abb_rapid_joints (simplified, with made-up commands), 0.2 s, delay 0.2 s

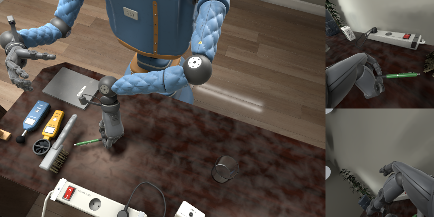R joints 35 23 -3 104 98 -49 30, 578 -149 1055, -5 100 4, 97 4 24, 96, tips 17 -13 122, 29 106 124, 6 107 125, -18 107 121. L joints 90 12 -105 84 -136 80 -34, 628 36 771, 25 -33 -91, -59 -80 12, 0, tips 17 -34 107, 25 -53 108, 6 -44 67, -13 -40 59. Torso joints 267. Camera 881 339 1613, -48 -15 -87, -35 93 3
T_ROB_R: MoveAbsJ [34.6,23.3,-3.1,103.9,98.2,-49.3,29.6], v10, fine, tool0;
T_ROB_R: g_MoveTo 96.0;
T_ROB_R: Set_thumb [16.8,-12.7,121.9];
T_ROB_R: Set_index [29.1,105.9,123.5];
T_ROB_R: Set_middle [5.6,107.0,124.6];
T_ROB_R: Set_ring [-18.0,106.8,121.1];
T_ROB_L: MoveAbsJ [89.7,12.0,-104.6,84.1,-135.5,79.7,-33.6], v10, fine, tool0;
T_ROB_L: g_MoveTo 0.0;
T_ROB_L: Set_thumb [17.3,-33.9,107.1];
T_ROB_L: Set_index [24.5,-53.5,108.3];
T_ROB_L: Set_middle [5.6,-44.0,67.5];
T_ROB_L: Set_ring [-13.2,-40.1,59.5];
Set_torso [266.8];

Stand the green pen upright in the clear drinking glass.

T_ROB_L: MoveAbsJ [98.2,13.1,-103.1,86.2,-125.4,89.4,-44.9], v300, fine, tool0;
T_ROB_L: Set_thumb [18.2,-36.5,106.0];
T_ROB_L: Set_index [24.6,-51.1,107.0];
T_ROB_L: Set_middle [5.6,-43.9,67.3];
T_ROB_L: Set_ring [-13.3,-41.7,59.8];
